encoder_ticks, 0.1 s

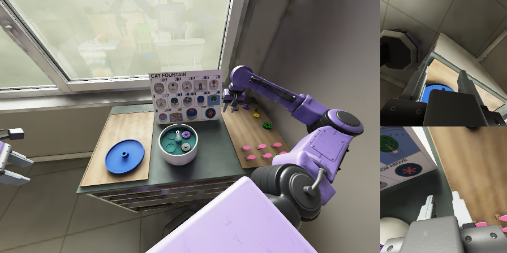R joints 110 92 75 106 -59 -110 86, 440 -498 138, 10 -6 -99, -59 -80 -1, 34. L joints 148 32 15 89 -16 -80 124, 540 340 197, 0 0 -100, 100 -3 0, 58. Torso joints 731. Base. Head -32 50. Camera 115 -42 613, 54 -34 -77, -54 -84 0
3302,3098,2900,3255,1379,798,3023,34,3732,2414,2218,3061,1870,1142,3461,58,731,0,0,2048,1678,2617

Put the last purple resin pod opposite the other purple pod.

3290,3089,2866,3087,1315,901,2818,34,3731,2414,2218,3061,1870,1141,3461,58,731,0,0,2048,1679,2618
